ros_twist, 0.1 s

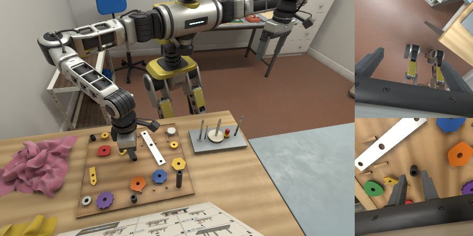R 369 -436 58, 0 0 -100, 92 -40 0, 28. L 362 178 256, 0 0 -100, 0 -100 0, 110. Base. Camera 741 -510 571, -59 40 -71, 54 84 2

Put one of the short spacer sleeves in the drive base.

right_twist: {linear: {x: -0.004, y: -0.005, z: -0.053}, angular: {x: 0.00, y: 0.00, z: 0.00}}
right_gripper: {position: 0.028}
left_twist: {linear: {x: 0.000, y: 0.000, z: 0.000}, angular: {x: 0.00, y: 0.00, z: 0.00}}
left_gripper: {position: 0.110}
cmd_vel: {linear: {x: 0.000, y: 0.000}, angular: {z: 0.00}}
